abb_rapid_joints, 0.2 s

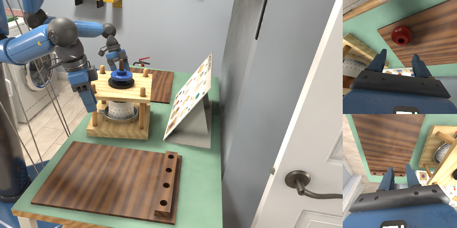R joints 32 -9 125 10 -105 -37, 378 -356 243, 26 3 -97, -15 99 0, 34. L joints 10 -11 99 20 -72 -54, 429 205 100, 32 -28 -90, 64 76 0, 70. Torso joints 830. Base. Camera 529 -1092 664, 11 85 -51, 99 -8 9
T_ROB_R: MoveAbsJ [31.5,-8.6,125.2,9.7,-104.6,-36.6], vmax, fine, tool0;
T_ROB_R: g_MoveTo 33.8;
T_ROB_L: MoveAbsJ [10.5,-11.3,99.2,20.3,-72.4,-54.2], vmax, fine, tool0;
T_ROB_L: g_MoveTo 69.8;
Set_torso [830.1];
Set_base [0.0,0.0,0.0];

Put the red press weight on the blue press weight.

T_ROB_L: MoveAbsJ [10.3,-11.1,97.7,20.2,-71.0,-54.4], vmax, fine, tool0;
